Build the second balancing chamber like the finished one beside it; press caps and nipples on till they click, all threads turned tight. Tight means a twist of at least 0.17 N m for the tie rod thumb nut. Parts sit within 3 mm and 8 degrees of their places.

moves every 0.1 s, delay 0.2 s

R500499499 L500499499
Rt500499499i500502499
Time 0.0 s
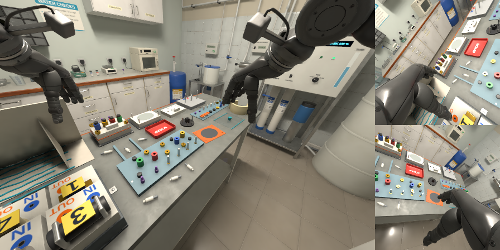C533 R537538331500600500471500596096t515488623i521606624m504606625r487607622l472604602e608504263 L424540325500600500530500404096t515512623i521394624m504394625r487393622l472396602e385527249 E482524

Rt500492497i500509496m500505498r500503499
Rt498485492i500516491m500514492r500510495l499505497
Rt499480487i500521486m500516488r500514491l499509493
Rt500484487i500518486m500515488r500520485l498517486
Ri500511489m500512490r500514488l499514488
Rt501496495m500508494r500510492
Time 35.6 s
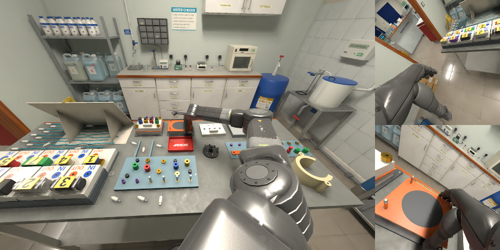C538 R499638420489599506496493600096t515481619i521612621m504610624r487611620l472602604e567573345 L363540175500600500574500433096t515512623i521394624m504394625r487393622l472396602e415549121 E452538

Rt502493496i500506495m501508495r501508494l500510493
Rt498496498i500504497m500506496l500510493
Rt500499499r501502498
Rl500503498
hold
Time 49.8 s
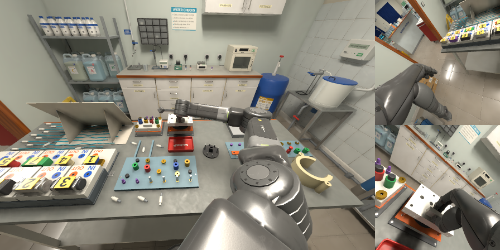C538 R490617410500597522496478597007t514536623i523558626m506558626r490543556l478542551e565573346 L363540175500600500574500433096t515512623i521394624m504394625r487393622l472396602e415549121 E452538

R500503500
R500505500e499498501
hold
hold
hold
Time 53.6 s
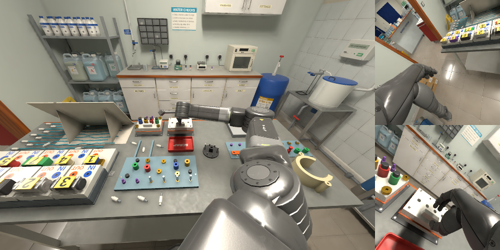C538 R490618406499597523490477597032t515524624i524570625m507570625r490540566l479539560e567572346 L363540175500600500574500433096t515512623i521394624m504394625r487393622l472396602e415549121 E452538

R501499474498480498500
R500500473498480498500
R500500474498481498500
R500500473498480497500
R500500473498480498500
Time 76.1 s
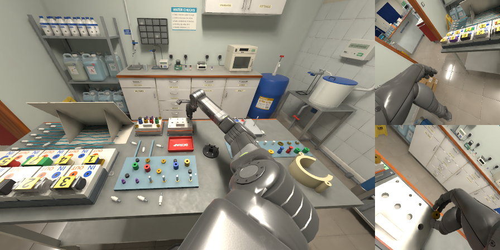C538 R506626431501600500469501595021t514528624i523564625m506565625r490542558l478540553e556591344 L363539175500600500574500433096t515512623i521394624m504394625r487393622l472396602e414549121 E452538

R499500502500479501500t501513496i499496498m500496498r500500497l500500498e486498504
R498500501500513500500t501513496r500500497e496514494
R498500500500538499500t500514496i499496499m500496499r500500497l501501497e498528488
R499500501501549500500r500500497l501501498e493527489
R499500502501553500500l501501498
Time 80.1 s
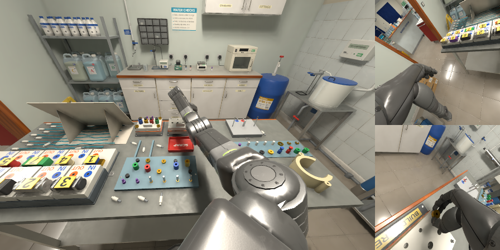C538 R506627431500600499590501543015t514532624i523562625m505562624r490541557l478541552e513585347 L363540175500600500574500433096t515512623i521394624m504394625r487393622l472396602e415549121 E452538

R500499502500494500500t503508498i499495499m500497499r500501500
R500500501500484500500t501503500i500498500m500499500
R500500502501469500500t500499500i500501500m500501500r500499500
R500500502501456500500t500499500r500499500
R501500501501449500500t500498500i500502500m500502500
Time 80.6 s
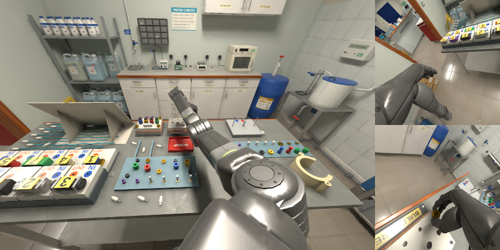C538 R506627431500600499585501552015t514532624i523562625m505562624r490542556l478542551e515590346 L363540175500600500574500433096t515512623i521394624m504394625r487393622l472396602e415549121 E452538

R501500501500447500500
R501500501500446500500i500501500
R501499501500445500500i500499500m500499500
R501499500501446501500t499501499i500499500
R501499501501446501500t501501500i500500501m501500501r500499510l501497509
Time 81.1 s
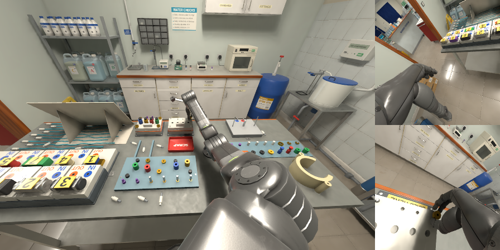C538 R506627431500600499514501599021t514529625i523564625m505564624r490541556l478542551e536604340 L363540175500600500574500433096t515512623i521394624m504394625r487393622l472396602e415549121 E452538

R501499501500446501500t501502500i500501501m501502501
R501499502500451501500t501507499i500499500m501500500r500500507l501499506
R500499501500483501500t501513497i500496499m500497499r500501499l500501499e492493505
R500500501500524500500t501516496i499494498m500494498r500500497l501500497
R499500500500549500500t500515495r500500497l501500497
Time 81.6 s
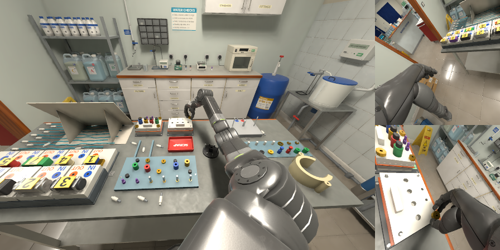C538 R506627431500600500427500568021t516529625i523564626m506565625r490540566l479539559e544595344 L363540175500600500574500433096t515512623i521394624m504394625r487393622l472396602e415549121 E452538

R499499501501556500500t501515496i499495499m500496499r500500497l501501498e486522488
R499500502500558500500i499494498r500500497l500500498
R499499502500560500500l500500498
R499499502500560499500t503514496r500501497l500500498
R499500502500560499500r500501497l500501498
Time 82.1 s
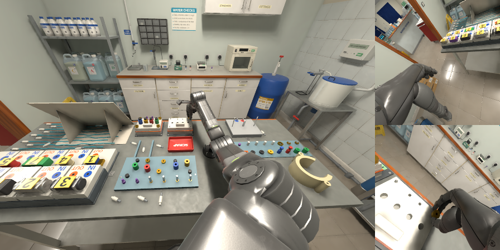C538 R506627431499600499490501600015t515532624i523562625m506561624r490541561l479540555e538605340 L363540175500600500574500433096t515512623i521394624m504394625r487393622l472396602e415549121 E452538

R499499502501553499500
R499499501501545498500
R500499502500539499500i499495499r500501499l500500499
R500499502500520499500t502506498i500498499m500498499
R500499501501491499500t500499500i500499500m500499500r500500501l500500501
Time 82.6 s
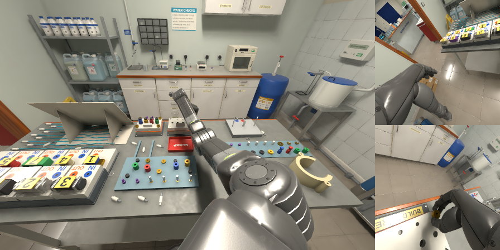C538 R506627431499600499576501565015t514532624i523562625m506562624r490541558l479540553e518595344 L363540175500600500574500433096t515512623i521394624m504394625r487393622l472396602e415549121 E452538

R500499501501471499500i500501500m500501500r500499501l500500501
R501499501501459500500t500498500i500502500m500501500
R500500501500450500500t500498500i500502500m500502500
R500500500500445500500t500498500m500502500e545522491
R501499500500443500500m500501500
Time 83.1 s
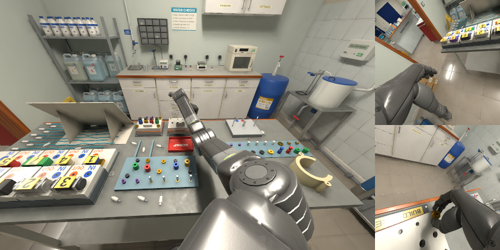C538 R506627431500600500563500577019t514530624i523563625m506564625r490541558l478540553e521599342 L363540175500600500574500433096t515512623i521394624m504394625r487393622l472396602e415549121 E452538

R502499500500442501500
R501499501500442501500
R501499501500442501500t501504500i500497500m500496500r500499508l501499507
R500500501500443501500t501506499i500499500m500499500r500499507l501499506
R500499501501465501500t501511497i500497499m500497499r500500504l501500503
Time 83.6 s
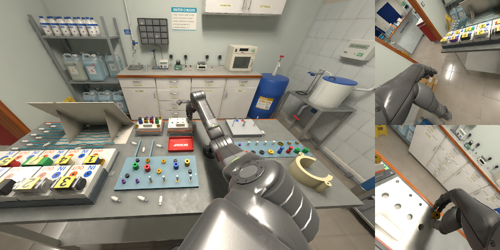C538 R506627431501600499467501595022t514528624i523564625m506565625r490541558l478540553e540603340 L363540175500600500574500433096t515512623i521394624m504394625r487393622l472396602e414549121 E452538

R500500501500508501500t501515495i499496498m500496498r500500497l500500498e493508496
R500500501499542500500r500500497
R499500501500556500500t501515496i499496499m500497499r500500497l500500498e483526485
R499500502500560500500t502514496r500500497l501501498
R499499502500560500500l501501498
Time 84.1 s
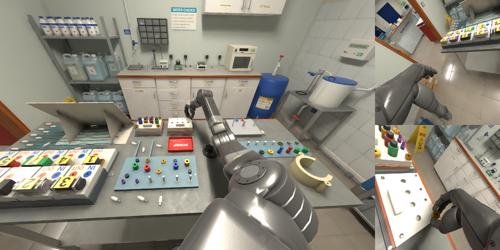C538 R506627431500600499445500584016t515531624i523562624m506561624r490540562l479539556e540601341 L363540175500600500574500433096t515512623i521394624m504394625r487393622l472396602e414549121 E452538

R499499502500560499500r500500497l501501498
R499500502500560499500m500496499l500500498
R500499502500556499500r499501498l500500498
R500499501500548499500
R500499501500542499500
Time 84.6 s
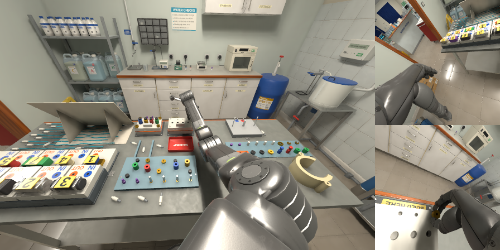C538 R506627431499600499545501589015t514531624i523561624m506562624r491540558l479541553e524603340 L363540175500600500574500433096t515512623i521394624m504394625r487393622l472396602e415549121 E452538

R500499501500528499500t502508498i500497499m500497499
R500499501501500499500t500501500i500499500m500499500
R500499501501475499500t500499500i500501500m500501500
R500499501500463500500t500498500i500502500m500501500
R500500500500453500500m500502500
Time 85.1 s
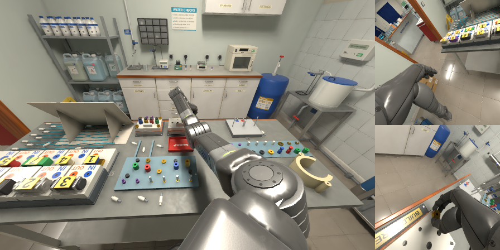C538 R506627431500600500584501554016t514531624i523562624m506563625r490541557l479540552e513591344 L363540175500600500574500433096t515512623i521394624m504394625r487393622l472396602e415549121 E452538

R501500500500446500500
R501500500500442500500i500499500e543516494
R501499501500442500500i500499500
R502499501500442500500
R502500501500443501500t501500500i500500501m500497500r500500509l500499508
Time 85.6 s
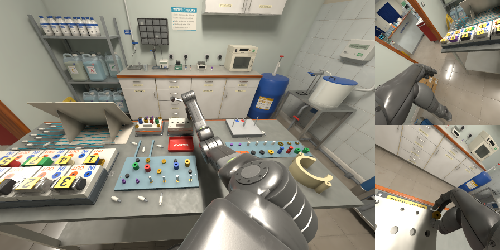C538 R506627431500600500514500599020t514529624i523563624m506565625r490541557l479540552e530606339 L363540175500600500574500433096t515512623i521394624m504394625r487393622l472396602e415549121 E452538

R501500501500443501500t501503500i500502501m501500500l500499507
R501500501500455501500t500509498i500499500m500498499r500500505l500499504
R500500501500494501500t500514496i499496498m500497498r500501498l500501498
R500500501499532500500t500515496i499495498m500495498r500500497l501501497
R499500500499553500500m500496499r500500497e492526484
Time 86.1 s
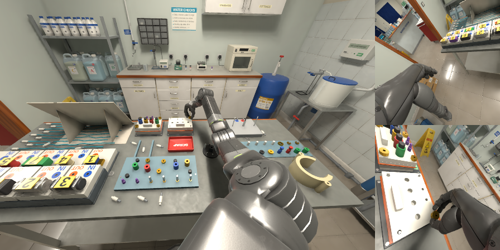C538 R506627431500600500426500567020t516529624i523563625m506563625r490540565l478539559e540597344 L363540175500600500574500433096t515512623i521394624m504394625r487393622l472396602e414549121 E452538

R499500501500558500500t502513496i500496499r500500497l501501498
R499500501500560500500l500500498
R498500502500560500500r500500497l500500498
R498500502500560499500t504512497i499495499r500501497l500500498
R499500502500558499500l500501498
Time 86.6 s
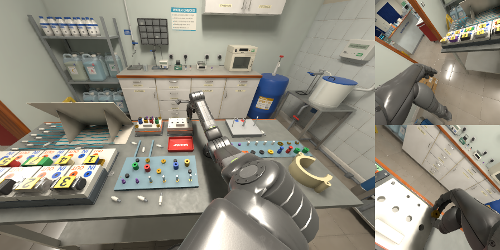C538 R506627431500600499497501600015t514532624i524562624m506561624r490541560l479541555e535606339 L363540175500600500574500433096t515512623i521394624m504394625r487393622l472396602e415549121 E452538

R499499502500551499500
R499499501500543499500t505513497i499496499r500501498l500501498
R499500502500538499500
R499500501500525499500
R499499501501511499500
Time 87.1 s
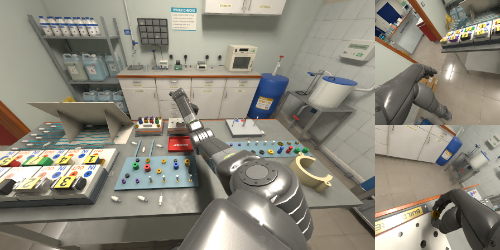C538 R507627431499600499579501562015t514532624i523562625m506561624r490542557l478542552e515594344 L363540175500600500574500433096t515512623i521394624m504394625r487393622l472396602e415549121 E452538

Rt506511496i499494498m500495498r499501500
hold
hold
R500500502500494500500t503507498i500497499m500497499
R499500502500485500500t500501500i500499500m500500501
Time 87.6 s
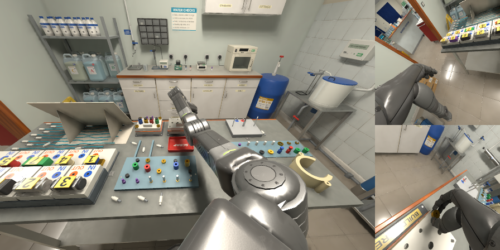C538 R506627431500600500590500543015t515532624i523562625m506562624r490543556l478542551e511586346 L363540175500600500574500433096t515512623i521394624m504394625r487393622l472396602e415549121 E452538

R499500502500470500500t499499500i500501500m500501500r501500500
R499500502500457500500t499499500i500502500m500502500
R500501501500449500500t500498500i500503500m500502500
R500500500500446500500i500502500
R501500500500446500500m500501500
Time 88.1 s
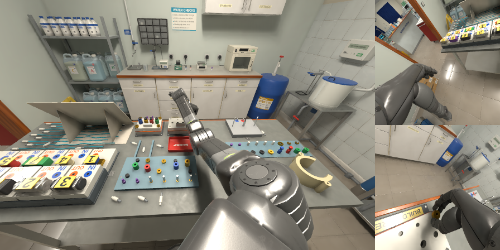C538 R506627431500600499566501575018t514530624i523563625m506563624r490543556l478542551e519599342 L363540175500600500574500433096t515512623i521394624m504394625r487393622l472396602e415549121 E452538

R501499500501445500500i500499500m500500499e539504499
R502500500500445500500m500499500
R502500501500446501500m500500501r500497510l501497509
R501500501499445501500i500497500m500498501
R500500501500450501500t500501500i500501500m500501500
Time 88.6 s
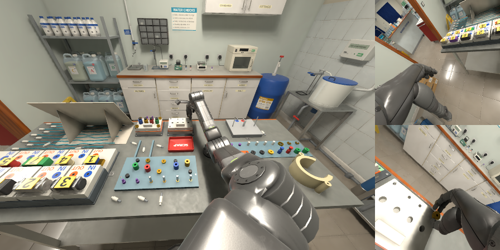C538 R506627431501600500475500597021t515528624i523564625m506564624r491543556l478542551e537605339 L363540175500600500574500433096t515512623i521394624m504394625r487393622l472396602e415549121 E452538

R500500501500486501500t500506499i500499500m500499500r499500501l500500501e492494504
R500501500500528500500t501511497i500498499m500498498r499500497l500500498
R499501499499552500500t501515496i499495499m500495498r500500497l501500497e486530483
R499500500500559500500r500500497
R498500501500560500500i499496499r500500497l501501497
